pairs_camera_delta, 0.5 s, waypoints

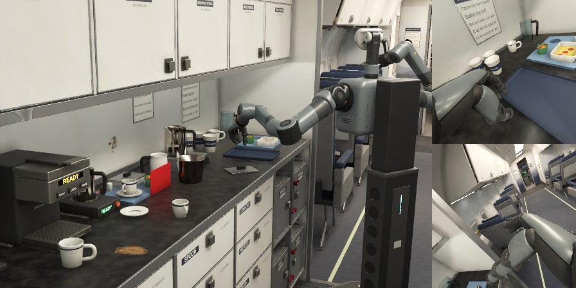R 797 -422 2895, -79 29 55, 53 -16 84, 96, tips 17 -13 122, 29 106 123, 6 107 125, -18 107 121. L 125 -11 2723, 21 88 42, 65 19 -73, 31, tips 17 -23 124, 26 -71 124, 6 -71 124, -13 -40 67. Base. Camera 664, 0 -98 -21

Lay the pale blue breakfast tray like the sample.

R: position x=+0 y=+0 z=+0 | L: position x=-32 y=+41 z=-180 rotation rx=-5.5 ry=+12.6 rz=+9.1 grip=+1 thumb thumb_x=+0 thumb_y=+0 thumb_z=+0 index index_x=+0 index_y=+0 index_z=-1 middle middle_x=+0 middle_y=+0 middle_z=+0 ring ring_x=+0 ring_y=+0 ring_z=+1 | base forward=+0 left=+0 turn_left=+0.0
